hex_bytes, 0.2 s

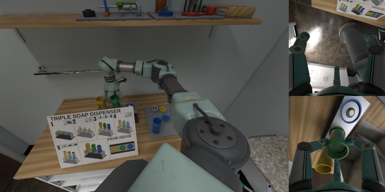R -193 493 527, -1 100 1, 12 1 -99, 48, tips 0 -32 146, 28 16 145, -27 16 146. L -401 211 70, 0 100 0, 65 0 76, 142, tips 0 82 147, 71 -41 147, -71 -41 147. Base. Head -50 41. Camera 693, 0 66 75, 100 0 0

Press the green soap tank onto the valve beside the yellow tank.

7F97F67D1800800800C4480073E86E8E38828BF7228818C3805808801800800800000800800800800800800800800800800800800800800
